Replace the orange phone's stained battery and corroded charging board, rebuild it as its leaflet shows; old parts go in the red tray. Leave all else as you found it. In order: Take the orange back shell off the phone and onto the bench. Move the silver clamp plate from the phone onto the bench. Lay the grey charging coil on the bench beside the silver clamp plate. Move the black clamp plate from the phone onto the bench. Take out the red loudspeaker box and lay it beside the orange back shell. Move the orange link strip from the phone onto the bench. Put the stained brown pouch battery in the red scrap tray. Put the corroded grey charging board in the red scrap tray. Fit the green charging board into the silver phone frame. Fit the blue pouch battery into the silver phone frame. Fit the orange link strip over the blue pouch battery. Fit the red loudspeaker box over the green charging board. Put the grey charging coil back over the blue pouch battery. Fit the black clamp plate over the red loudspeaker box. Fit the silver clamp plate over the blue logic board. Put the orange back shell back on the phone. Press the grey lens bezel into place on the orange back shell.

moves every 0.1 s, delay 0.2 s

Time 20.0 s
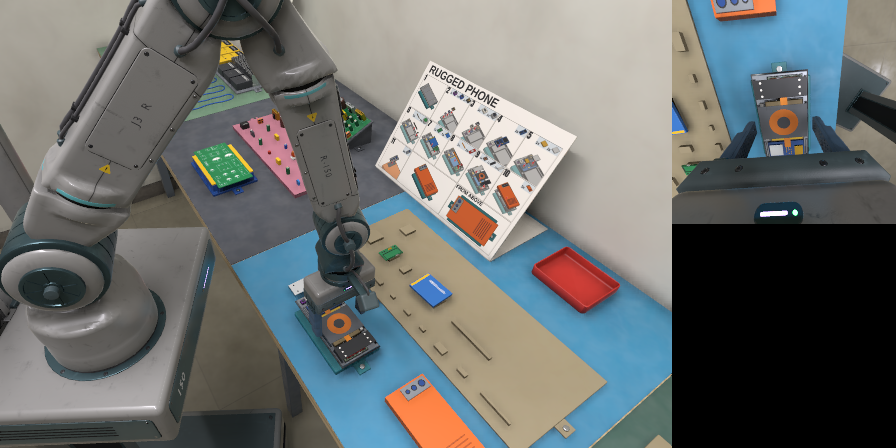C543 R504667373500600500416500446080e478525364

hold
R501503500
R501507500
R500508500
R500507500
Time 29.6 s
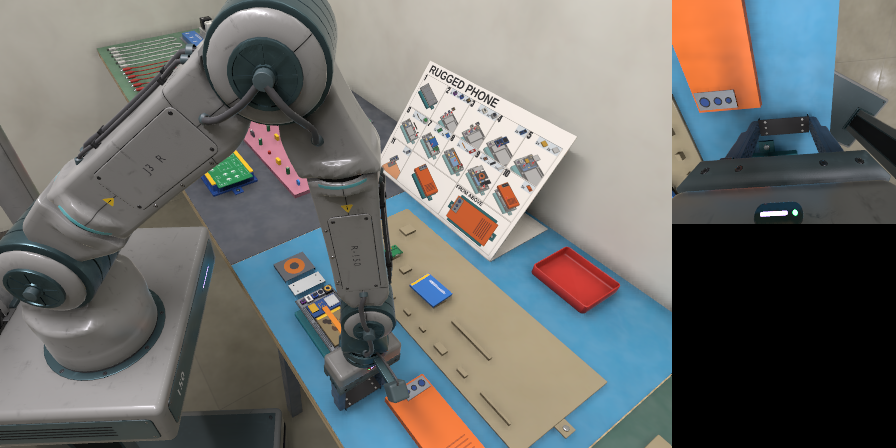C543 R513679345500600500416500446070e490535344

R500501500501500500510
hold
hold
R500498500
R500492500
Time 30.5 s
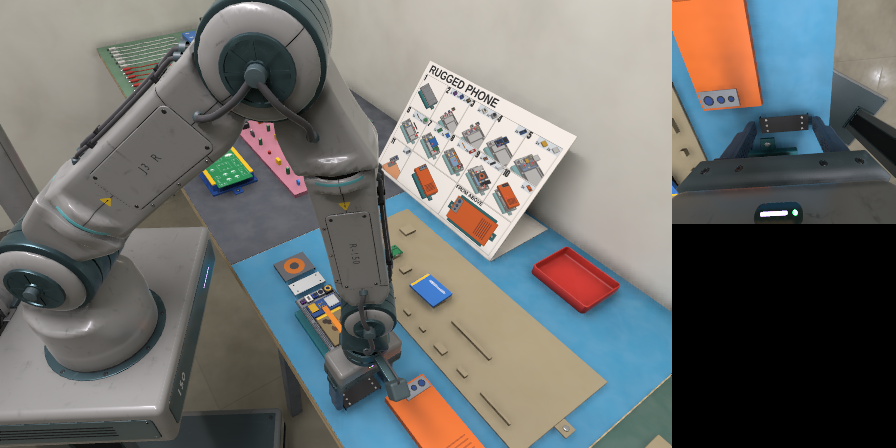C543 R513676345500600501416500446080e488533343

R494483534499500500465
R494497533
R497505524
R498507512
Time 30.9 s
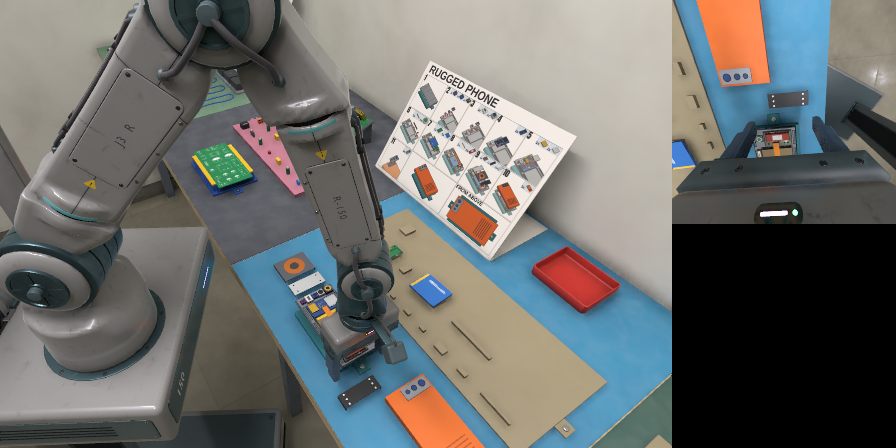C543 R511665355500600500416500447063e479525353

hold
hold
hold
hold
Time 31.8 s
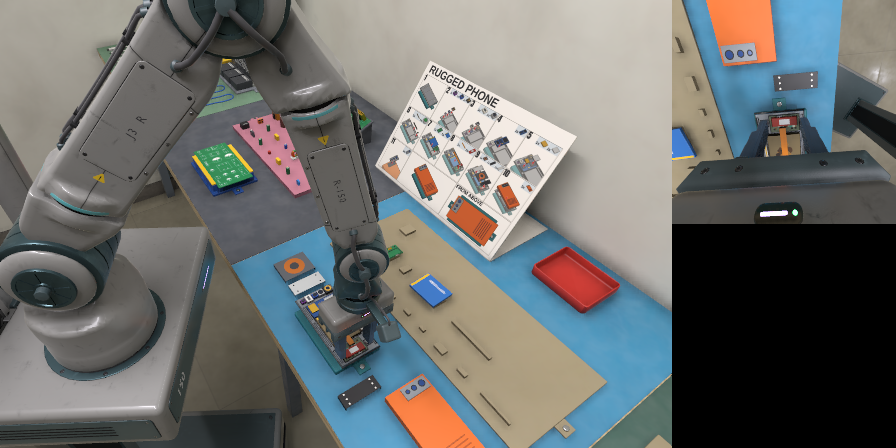C543 R510667360500600500416500446045e481526356

R500502500
hold
hold
R500500500500500500494
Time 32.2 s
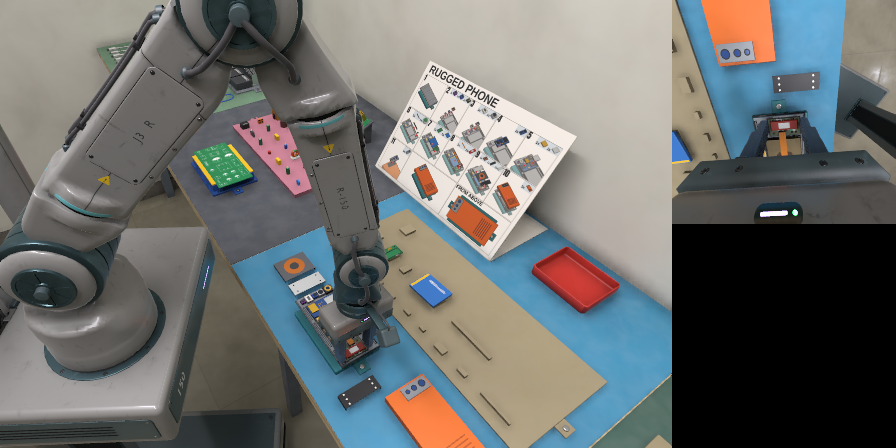C543 R510670360500600500416500447045e483528356

hold
hold
hold
hold
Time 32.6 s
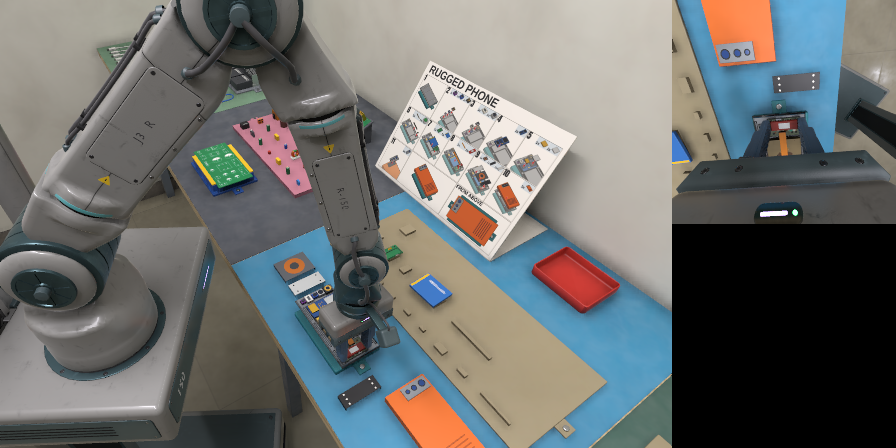C543 R510670360500600500416500447039e483528356

R499502500
hold
hold
R500501500500500500461
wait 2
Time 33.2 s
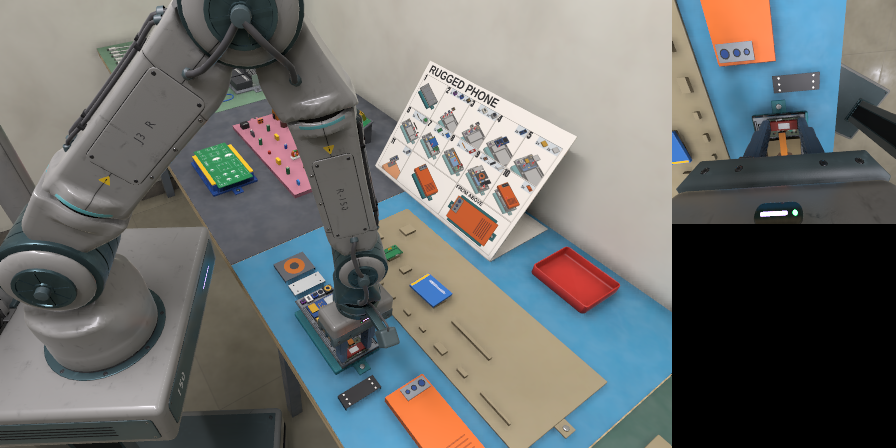C543 R510670360500600500415500447039e483528356

hold
R500499500
R500496500
R500492500
R500490500
R505489499
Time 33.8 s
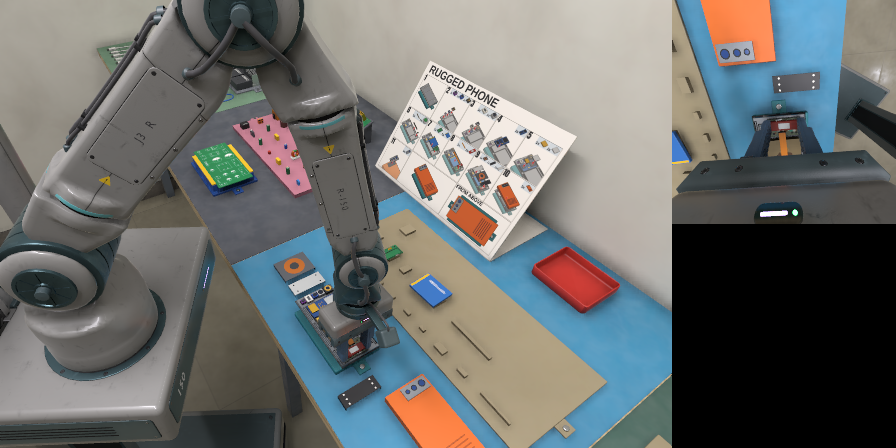C543 R510670360500600500416500447037e483528356

R513489499
R525491497e502501490
R538495496501500500500e511508489
R543507496e520518492
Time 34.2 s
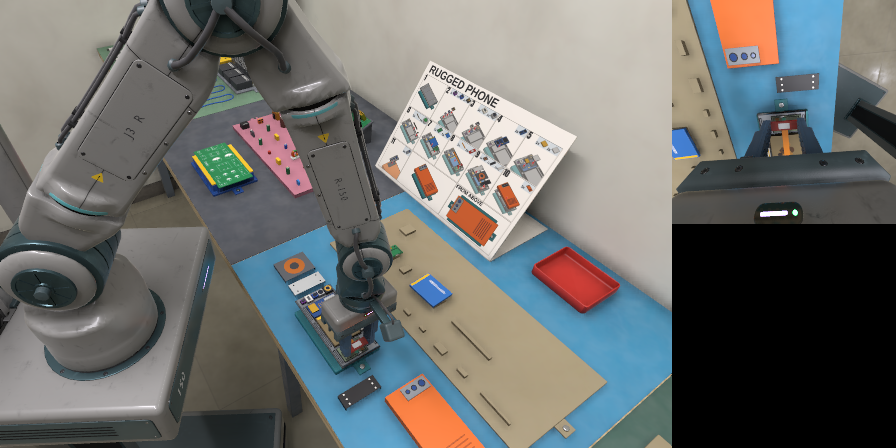C543 R514665360500600500416500446037e480526354

R539522497
R528532498
R515531499
R505524499
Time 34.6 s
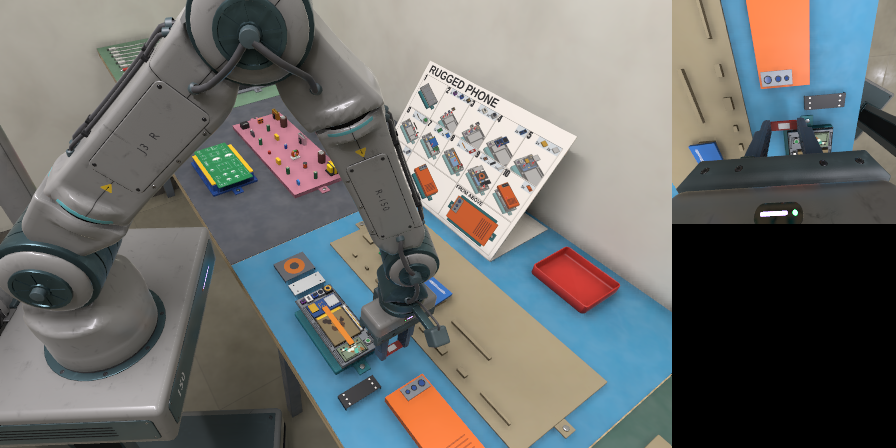C543 R528668358499600501416500447037e487532352

R501515500
R500509500
R500506500
R499504500
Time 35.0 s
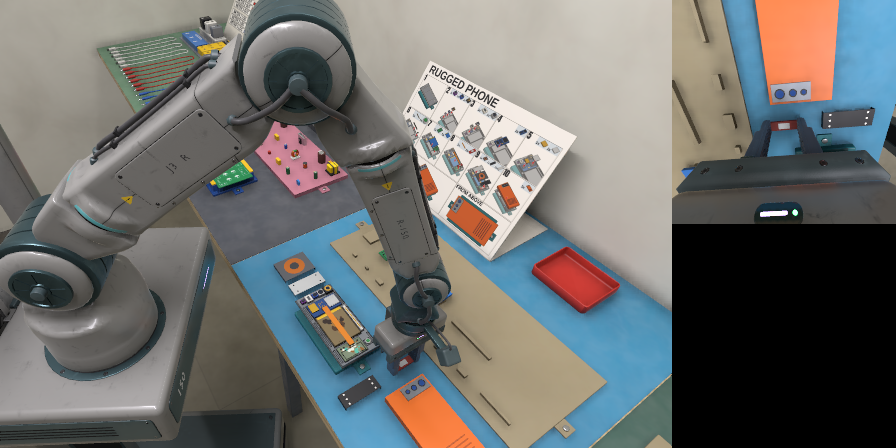C543 R532678358500600501416500447037e494540352

R500502500
hold
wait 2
R500501500500500500514
R500501500500500500508
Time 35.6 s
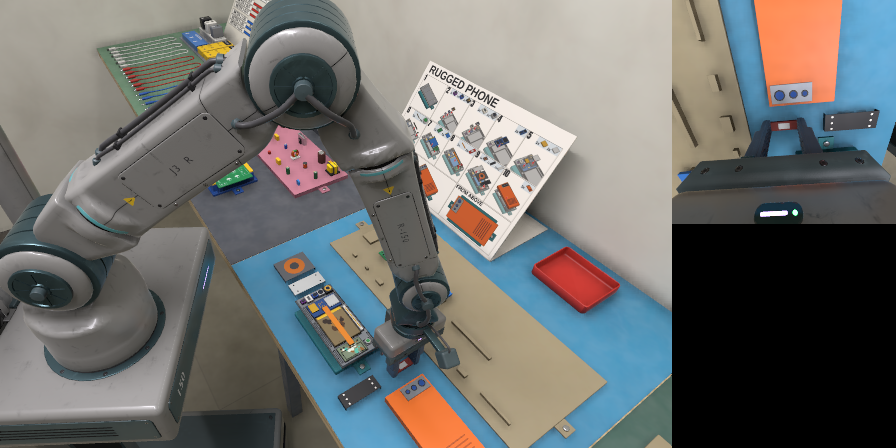C543 R532679358500600501415500447037e495541353

R500499500
R499493500
R499485500
R496475501
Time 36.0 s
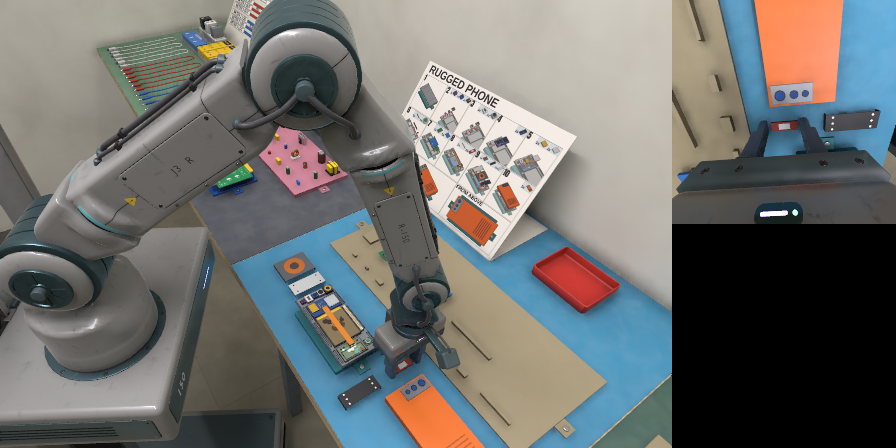C543 R532679358500600500415500447045e495541353

R491468502
R479468504
R466475507500500500472
R458487509
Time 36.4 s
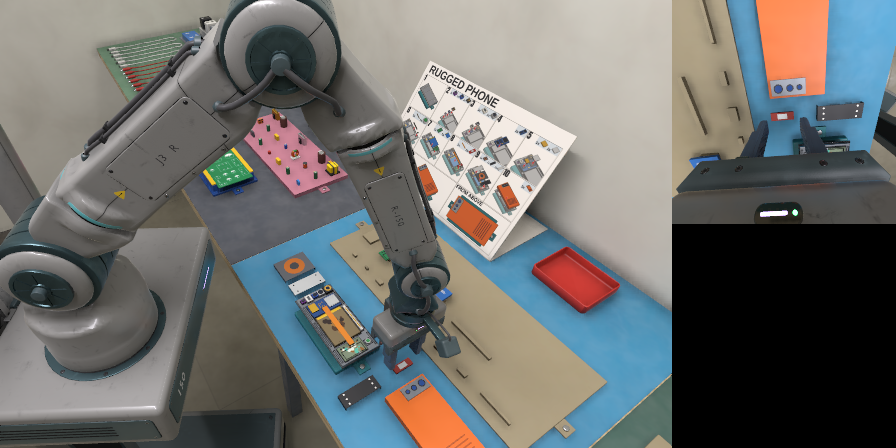C543 R530670358500600501415501447045e489534353

R459498509
R468507506
R479510504
R490507502
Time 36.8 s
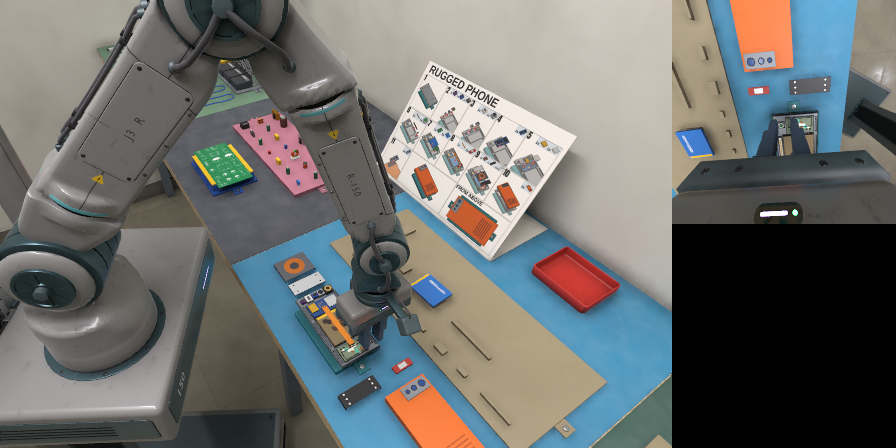C543 R513665362501600501415501447017e479525356

R497503501
hold
hold
R500504500
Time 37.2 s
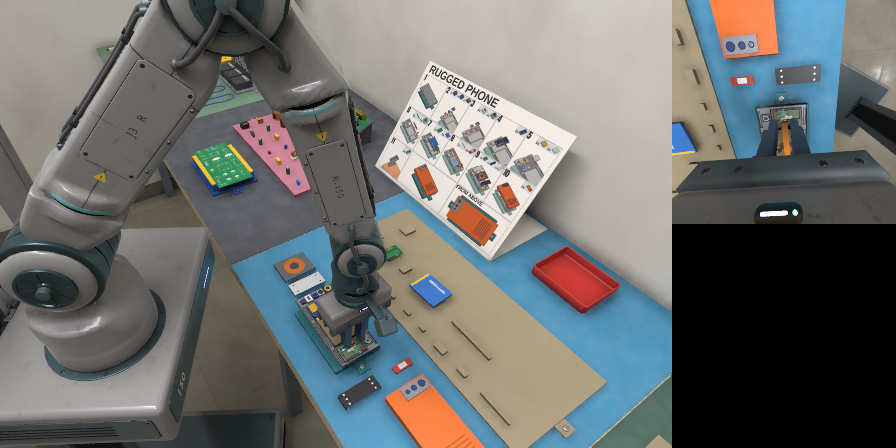C543 R510667362500600501415501447017e480526357

R500507500499500501500
R500508500
R500505500
R500504499
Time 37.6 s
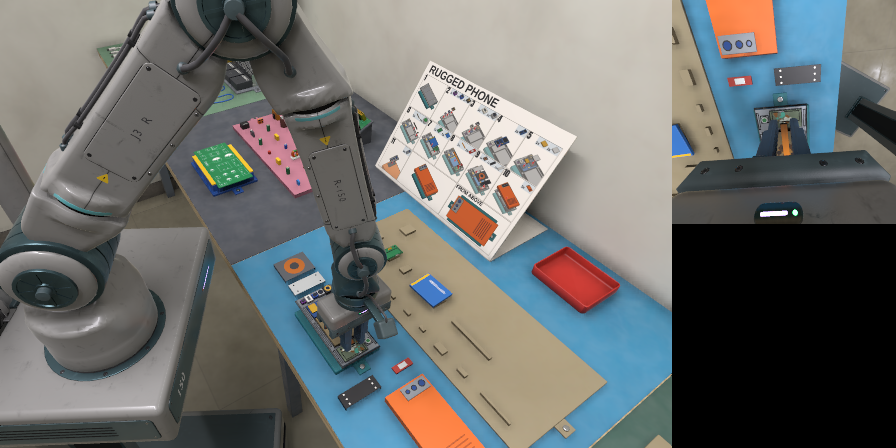C543 R510669363499600500416499446017e482528358

R500504499
hold
R500502500500500500483
hold
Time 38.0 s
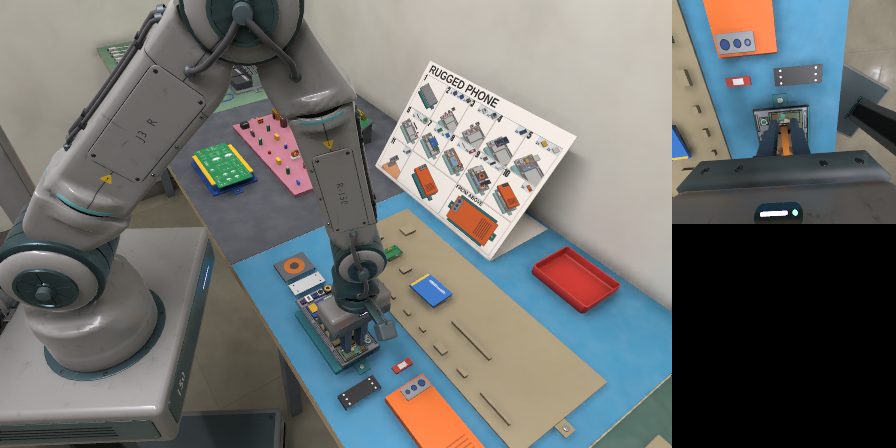C543 R510670362500600500415500447017e483528358

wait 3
R499501500
R499499500
R499498500
R499496500
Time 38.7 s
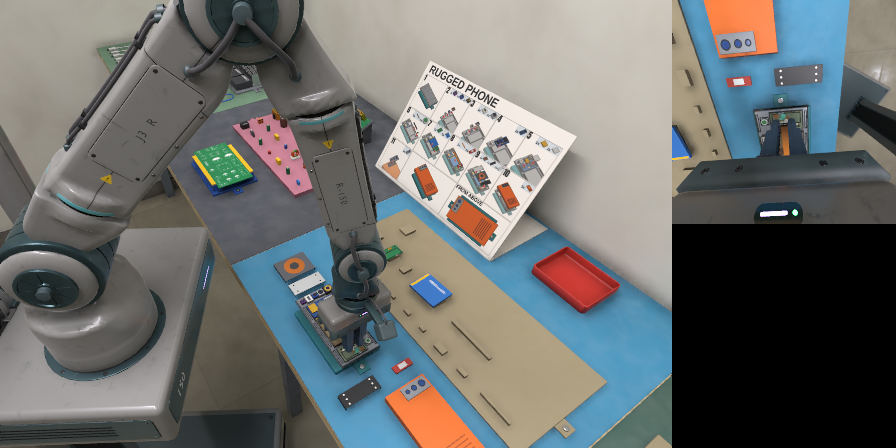C543 R510670362500600500415500447011e483528358

R500491500
R500486500
R501482500
R501482501
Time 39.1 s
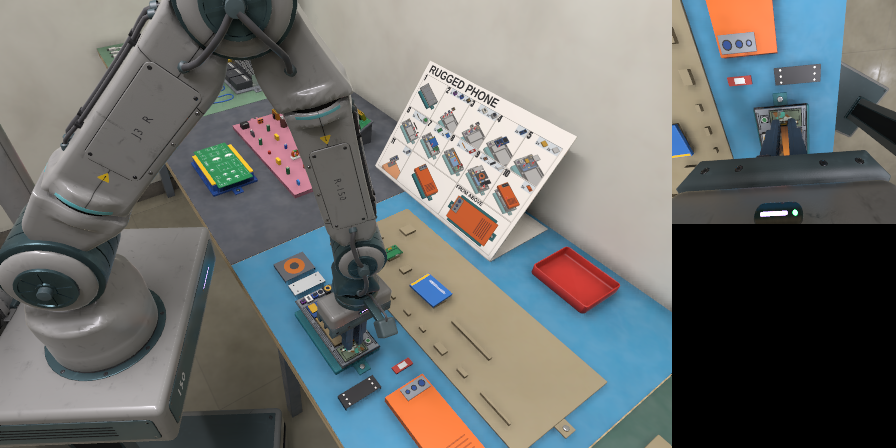C543 R510668363500600500416500446011e481527358

R509484507
R518488514
R528496523e508507508
R534507528e519516511
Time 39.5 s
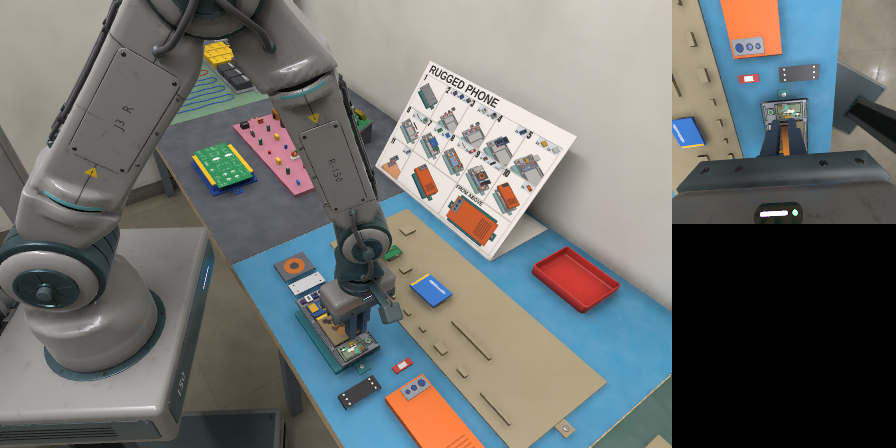C543 R513660365500600500415500447011e476523358

R530524525501500500500e528526514
R521538519e531532515
R510540509
R504533504
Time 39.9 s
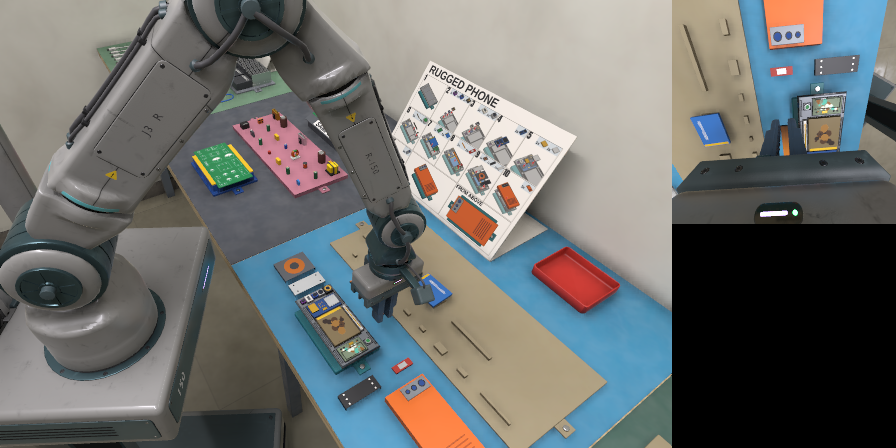C543 R525668375499600500415499447011e486532363

R500522501
R500513500
R500507500
R500505499
